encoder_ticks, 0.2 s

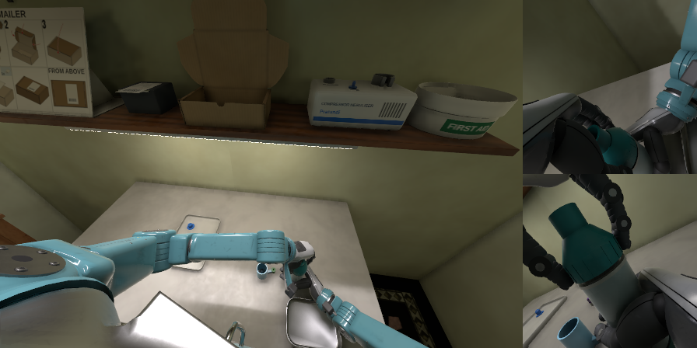R joints 40 12 -106 50 46 35 87, 367 79 847, -25 93 -27, 97 26 -1, 0, tips 17 37 121, 21 56 122, 6 44 119. L joints 31 28 -65 113 16 -69 39, 376 37 934, -1 -1 -100, -84 54 0, 45, tips 15 -17 124, 22 -77 125, 4 -77 125. Torso joints 448. Base. Camera 106 38 1515, 69 34 -64, 44 -90 0
2505,2182,846,2616,2574,2451,3036,0,17,37,121,21,56,122,6,44,119,2398,2367,1313,3339,2230,1264,2486,45,15,-17,124,22,-77,125,4,-77,125,448,0,0,2048

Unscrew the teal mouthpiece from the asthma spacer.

2506,2182,845,2617,2574,2449,3036,0,19,62,111,20,44,118,5,40,116,2322,2242,1343,3322,1989,1034,2747,30,19,-53,113,20,-53,119,5,-67,122,448,0,0,2048
